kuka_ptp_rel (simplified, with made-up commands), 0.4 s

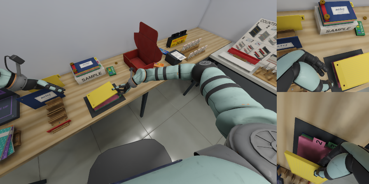R joints 76 44 -88 86 -47 36 -80, 500 26 71, 3 100 4, -14 4 -99, 2, tips 12 31 106, 17 44 106, 4 48 105. L joints -60 135 51 99 154 -48 73, 472 255 179, -24 -79 -57, -64 -31 71, 19, tips 13 -23 104, 18 -55 106, 3 -55 105. Torso joints 233. Base. Camera 140 -19 546, 54 -17 -82, -25 -97 4

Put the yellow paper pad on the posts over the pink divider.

R: PTP_REL {A1 -1.01, A2 -0.54, A3 0.49, A4 -0.86, A5 0.03, A6 0.24, A7 -1.17}
R: GRIP(0.0)
L: GRIP(19.2)
